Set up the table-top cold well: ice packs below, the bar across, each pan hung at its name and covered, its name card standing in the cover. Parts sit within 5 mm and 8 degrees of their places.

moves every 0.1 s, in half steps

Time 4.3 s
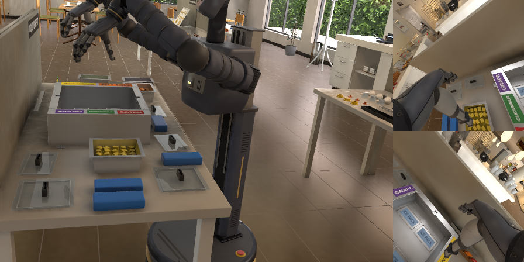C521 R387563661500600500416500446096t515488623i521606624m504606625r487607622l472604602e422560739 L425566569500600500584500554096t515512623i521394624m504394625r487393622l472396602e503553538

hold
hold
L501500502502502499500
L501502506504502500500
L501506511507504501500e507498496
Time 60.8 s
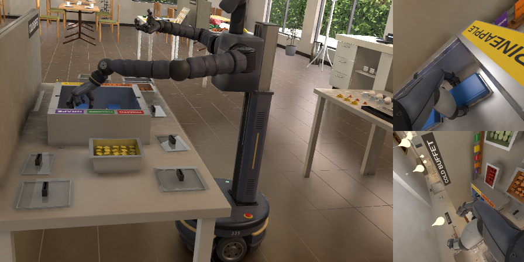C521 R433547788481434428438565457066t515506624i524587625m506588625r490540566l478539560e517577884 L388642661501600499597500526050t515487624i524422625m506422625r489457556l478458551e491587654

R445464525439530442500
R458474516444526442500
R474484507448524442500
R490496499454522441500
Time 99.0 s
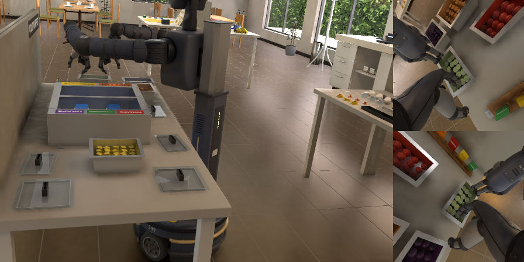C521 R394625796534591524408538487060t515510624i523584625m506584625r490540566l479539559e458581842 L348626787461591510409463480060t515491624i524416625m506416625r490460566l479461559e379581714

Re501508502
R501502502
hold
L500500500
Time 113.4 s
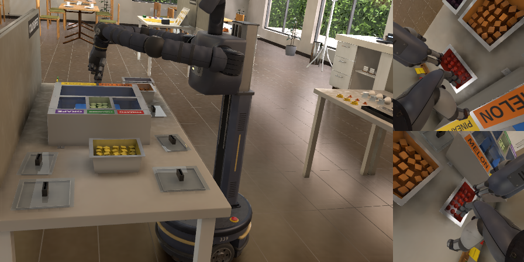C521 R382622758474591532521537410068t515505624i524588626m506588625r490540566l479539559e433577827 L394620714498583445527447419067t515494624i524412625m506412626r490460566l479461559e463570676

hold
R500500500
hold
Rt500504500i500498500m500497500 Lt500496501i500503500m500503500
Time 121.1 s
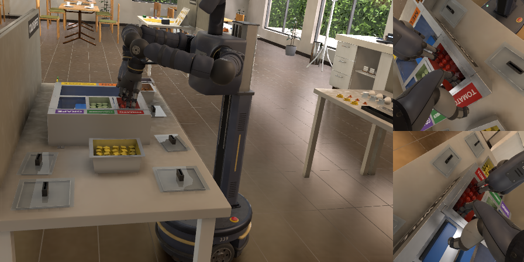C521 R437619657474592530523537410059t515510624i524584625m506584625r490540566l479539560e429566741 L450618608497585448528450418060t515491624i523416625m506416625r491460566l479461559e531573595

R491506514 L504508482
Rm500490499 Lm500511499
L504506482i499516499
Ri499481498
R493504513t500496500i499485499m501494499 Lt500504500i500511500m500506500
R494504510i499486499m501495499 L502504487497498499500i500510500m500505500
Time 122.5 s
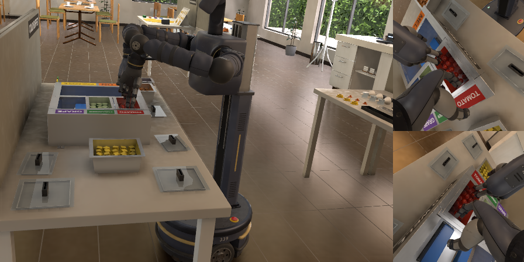C521 R438614655474592530523536410062t515505624i523577626m507587625r490540566l479539560e430565739 L450613611497585448528451418063t515495624i523420626m507414626r491460566l479461559e529572596

R496440568501500497500i500510500e478462560 L496438568i501492500
R492462604502502495500i500508499e464480590 L492456604503500496500m500499500
R491486627e460494615 L491480627504500495500
R491500635502502495500e464504624 L491494635506500494500
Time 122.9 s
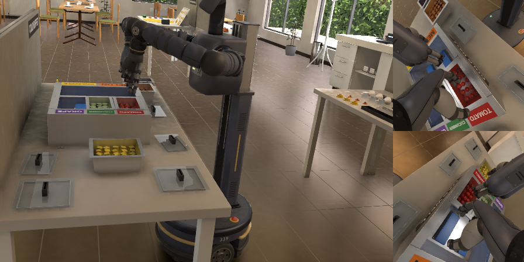C521 R437605675476592531523536410068t515505624i523588625m507588625r490540566l479539560e424559758 L449604631499587450527452417068t515495624i524412626m506412625r491460566l479461559e520567599

R491504635503502494500e474510625 L491498635507500496500
R492508634503502494500e485512628 L492502634507500496500
R492510634503502494500 L492504634507498496500
R491512635503502494500 L492506634505498497500e421482552
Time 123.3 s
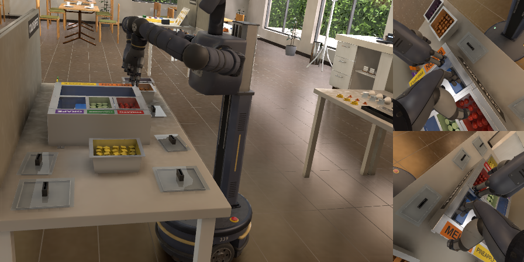C521 R435607703479593532523536410068t515505624i523588625m507588625r490540566l479539560e420562786 L447604660502589454526455415068t515495624i524412626m507412626r491460566l479461559e504564606

R491514635503502494500 L492508634505500497500e422480558
R492516634503502494500 L492510634507500496500e421488565
R494516633 L492512632507500496500e422492574
R492518632504502495500 L492514632506500494500e426494581
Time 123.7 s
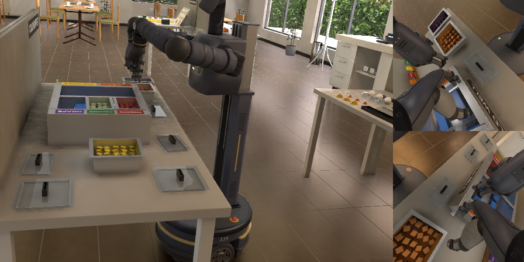C521 R434610732483593533523536410068t515505624i523588625m507588625r490540566l479539560e427568815 L446606689505590457525458413068t515495624i524412626m507412626r491460566l479461559e487560621

R492520632503502494500 L492516632507498496500e431496587
R492522632503502494500 L493522631505498497500
R493524631502502495500 L494528628505500497500
R493528626502502495500 L492538625505500497500
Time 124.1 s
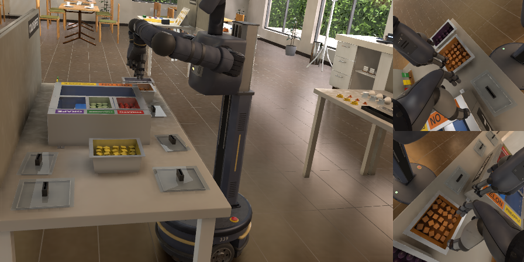C521 R432615760487593535524537410068t515505624i523588625m507588625r490540566l479539560e445575840 L445611718508592460524460412068t515495624i524412626m507412626r491460566l479461559e473561641

R493534617503502496500 L492548611505500497500e459522588
R493540597503500496500 L495558584506500499500e471528568
R496544568503500496500 L497560554504500500500e483528541
R497540533 L498550522e492524518
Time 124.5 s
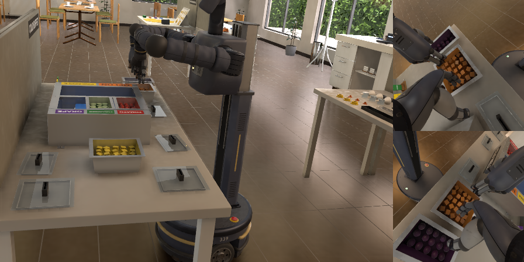C521 R431623782490593535524537410068t515505624i523588625m507588625r490540566l479539560e464578854 L444622737510592463524462411068t515495624i524412626m507412626r491460566l479461559e466566657

R499530507 L499534503
R499516498 L500518496
hold
L500500500
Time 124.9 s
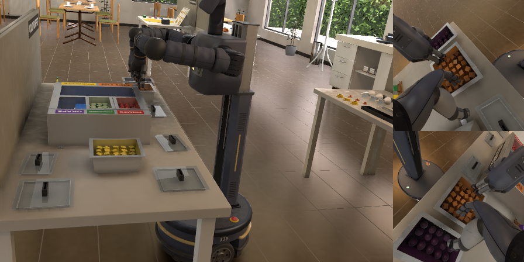C521 R431627783491593536524537410068t515505624i523588625m507588625r490540566l479539560e465579854 L444627737510593464524462410068t515495624i524412626m507412626r491460566l479461559e466569657

hold
R499502498t500501500i500498500 L500502500t500496500i500503500m500504500
R499508498501500502500t500508500i500495500m499496500r500500499l500500499 L499508498
R502516499t500504500i500496500r500501500l500499500 L498516496t500499500i500498500m500501500
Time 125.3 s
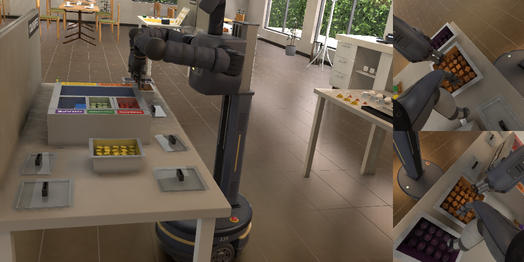C521 R431628783490593536524538411065t515507624i523586625m507588625r490540566l479539560e465579854 L443628738510593464524462410063t515492624i524414626m507415626r491460566l479461559e466569657

R502524499t500510500i500494501m500495500r500500499l500500499 L497524499t500492500i499502500m500503499r500500499
R500528500t500499500i500500501m500499500r500500501l500500501 L500528500t500499500i500499500m500501500r499500500
R500524500i500501500 L500526500t500494500i500503500m500504500r500500499
R500516500 L500518500t500503500m500499500r500500501e500522496
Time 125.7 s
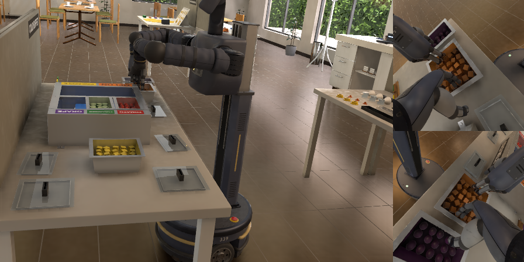C521 R431633783490593537524538411058t515511625i523584626m506584625r490540566l479539560e465579854 L443633737510593464524462410058t515488624i524414626m506417625r490460566l479461559e465572657

R502508499 Le499520498
Lt500503500
hold
hold
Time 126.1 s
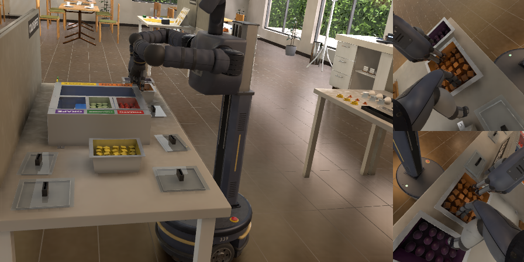C521 R431634783490593536524538411060t515509624i523584625m506584625r490540566l479539560e466579854 L443634737510593464524462410060t515490624i524416626m507416625r490460567l479461559e465575657

R497500511 L503500489
R494500522 L506500478
R494500526500502500500 L508500473
R494500526 L509500475
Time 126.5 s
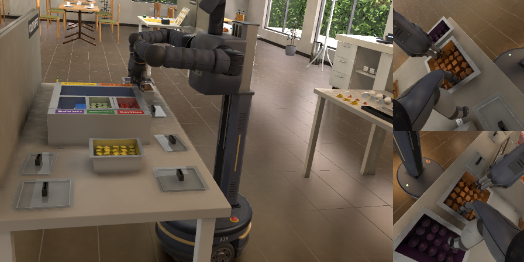C521 R430634786490593536524537410064t515509624i524588625m506588625r490540566l479539560e468579856 L444634734509593464524463410064t515490624i524412626m506412625r490460567l479461559e466575654

R493502524i500495500m500496500 L507502476i500505500m500504500
R494502522i500491501m500491501 L506504477i500509500m500509500
R496498518i500487501m500487501 L504500482i499513500m500513500
R497492515i500484501m500484500 L503494485i499517500m500517500
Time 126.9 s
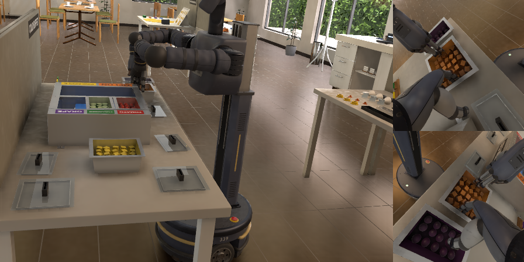C521 R430634788490593534524536410072t515509624i524596624m506596625r490540566l479539560e470579856 L444633732509594466524465410072t515491624i524404624m507404625r490460567l479461559e467575651

R496476514i499481501m500481499 L504476486i499520500m499520500
R495454512i499478501m500478499 L503454485i499522500m499522499e504468495
R496428509i499476500m499476498 L503430480i499524500m499524498e507456492
R495410503i498474500m499474498 L502414474i499526500m499526498e511450487
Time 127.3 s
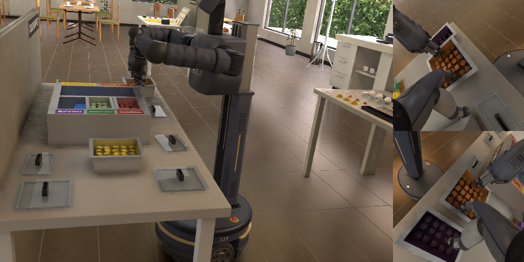C521 R430624788491593534524536410071t515509624i525595625m507596626r490540566l479539560e469578856 L445624732509594466524465409071t515491624i524405624m507404626r490460567l479461559e467570651

R493404490i498473499m499472497 L499406460i498528499m499528497e515452478
R491408475i498471499m499471496 L496408443i498529499m499529496e521454468
R488416457i498470498m499470495 L496418425i498530498m499530495e526460456
R488426443i498469497m499469494 L495428410i498531497m499531494e532466446
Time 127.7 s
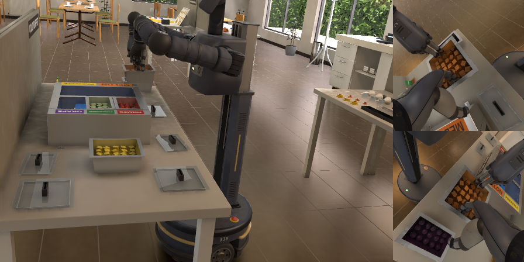C521 R429605779490594534524535409068t515509624i524592625m507593626r490540566l479539560e458576850 L443605726508594466524465409068t515491624i524407625m506407626r490460567l479461559e471561646

R486438432i498468497m499469494e423466442 L491440398i498532497m499532494
R484452424i498468496m499468493 L490452389i498533496m499532493
R484464420i497468496m499468493 L490464385i498533496m499532493
R482472416i497468496 L490474380i498533496m499532493
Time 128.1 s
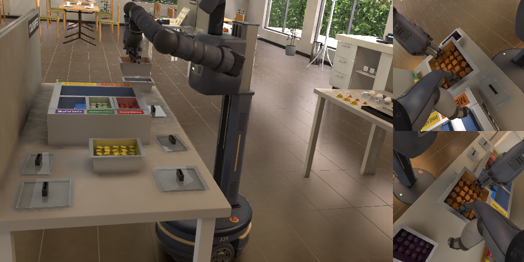C521 R427594760491594534524535409064t515509624i524588625m507588625r490540566l479539560e441569835 L440594708508594467524466409064t515491624i524412625m506412625r490460567l479461559e477558635

R481480415i497468495m498469492 L490482376i497533495m499531492
R483488414m499469492 L491488373m499531492
R483494414i498469495e457474416 L491492373i497532495e547506443
R481496415i498469495e465474414 L489496374e545504448
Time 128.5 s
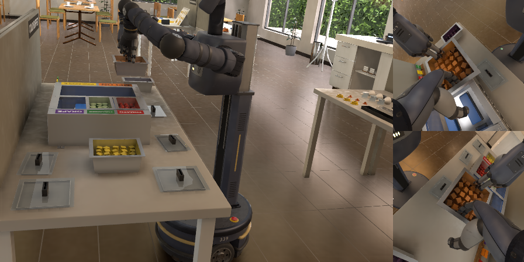C521 R424590737491594534524535409061t515509624i524585625m506585625r490540566l479539560e428563815 L437590687508594467523466409060t515490624i523415625m506415625r490460567l479461559e485560623

R481498415m499471492e470478411 L491498373e546508450
R482502416e475484411 L491500373e543510457
R481506415e481486410 L491504373i499529494e540512460
R480510417i498472495m499474493 L491510373i499528494e537516464
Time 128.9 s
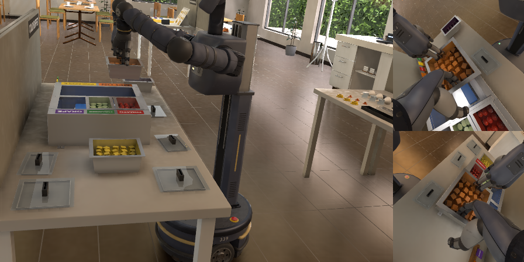C521 R421590715491594534524535409058t515509624i524582625m506582625r490540566l479539560e422559795 L434590666508594466523465409058t515490624i523418625m506418625r490460567l479461559e492562616

R482522425i498474495 L493522381495498498500m500525493e535516468
R483534439m499476493 L495532394i498526495m500524493
R485540472 L499538426
R488538504i498475496m500477494 L504538457i497524495m499522494
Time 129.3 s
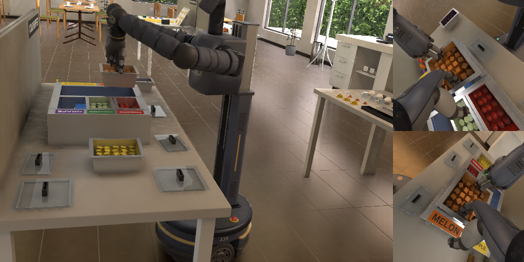C521 R419596698491594534524535410057t515509624i524582625m505582625r490540566l479539560e420560779 L431596649508594467523466409057t515490624i524419625m507419625r490460567l479461559e497566611

R491526521i498476496 L506526474i497524496
R493514524m500478494 L506512478i498523496m499521495
Ri498476496
Ri498477496m500479495 Li498523496m500520495
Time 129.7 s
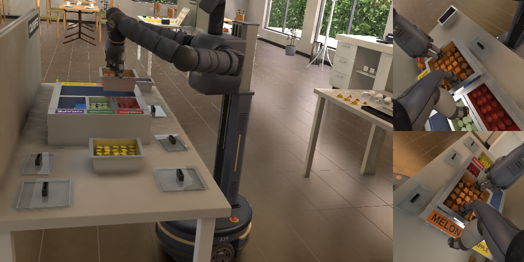C521 R419599698491594534524535409058t515509624i523582625m506582625r490540566l479539560e420562779 L431599649508594466523465409057t515490624i524418625m506418625r490460567l479461559e497568610

Li498522497
Ri498478497 Lm499519495
R494504522m500480495 L506502477i498522497
R493510520505500502500i499478497 L507510476494496497500i498522497m499519496
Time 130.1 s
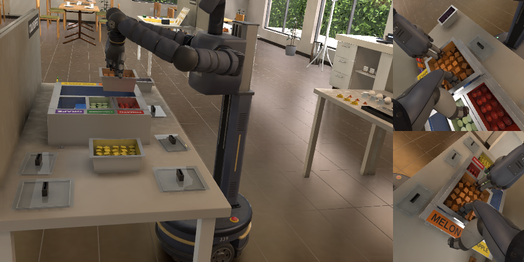C521 R419599698491594534524535410058t515509624i523582625m506582625r490540566l479539560e420562780 L431599649508594466523465409058t515490624i524417626m506418625r490460567l479461559e497568610

R489520517i499478497 L506520474i498522497m500519496
R489534517506500499500i499479497m499481496 L506534477494496497500i498522497m500519496
R493548520 L506546477i498522497m500519496
R493558520m499482496 L506554477
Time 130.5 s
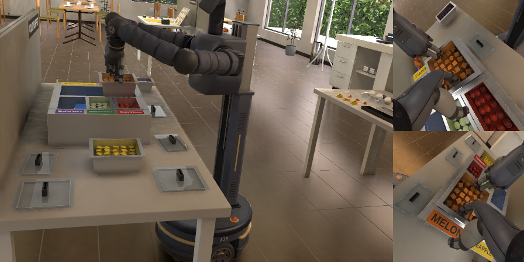C521 R418605698492594534525535410058t515509624i524583625m506583625r490540566l479539560e419566780 L431605648510593466523464409059t515490624i523417626m506417625r490460567l479461559e497571609

R493560520i498479497 L506558477i499521497m500518496
R493556520i498480497m500482496e498520513 L506554478
R494548519e499514514 L506548478m499518496e513514491
R494536519m500483496 L506536478
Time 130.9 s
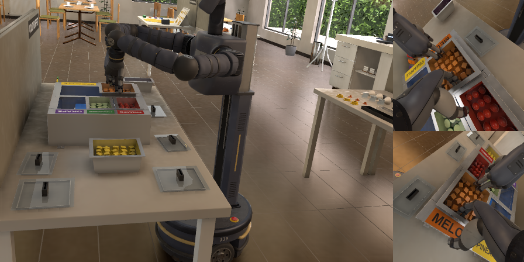C521 R418616698492594534525535410059t515509624i523583625m506583625r490540566l479539560e419571781 L431616648510593466523464410059t515490624i524416626m507416625r490460567l479461559e498576608

R494526519 L506524478
R493518520i499480497 L506516478
R493512520i499480497 L505510479m500517496
Rm500483496 Li498520497
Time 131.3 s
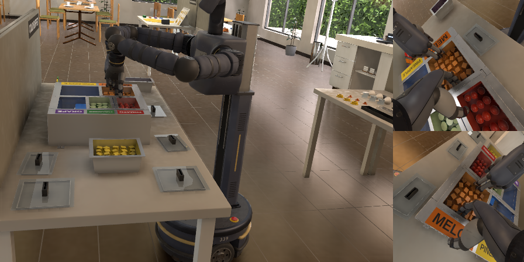C521 R418619698492594534525535410059t515509624i524583625m506583625r490540566l479539560e418572781 L432619649510594466524465409058t515490624i524417625m506417625r490460567l479461559e499577608

Rm500484496 L504508478
Ri498481498 Li498519497
Lm499515497
R492508518t500496500i499485499m500488498 Lt500503500i498515498m499512498
R493506513505500502500i499486499m500490498 L504504482496498497500t500504500i498513499m499510498
R495504507503500501500i499487500 L501504490497498499500i499513499m500509498
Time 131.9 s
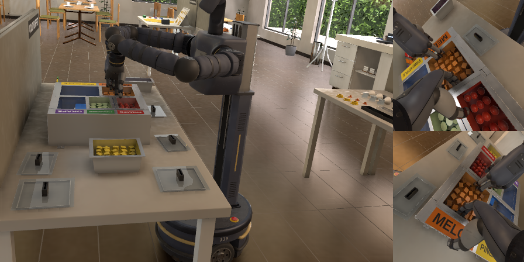C521 R418619698491594533525534410062t515506624i524583625m507583625r490540566l479539560e419572781 L432619649510594466523465409062t515493624i523417625m506417625r490460567l479461559e499577608

R498504501i499488500m499491499 L500502496497500499500i499512499m500509499
R501502497500500500500i499490500m499493499 L499500503500500500500t500501500i499510499m500507499
R502500492i499492500m500495500 L498500508i499508500m500505500
R503496489i499496500m500499500 L497496511i500505500m500502500
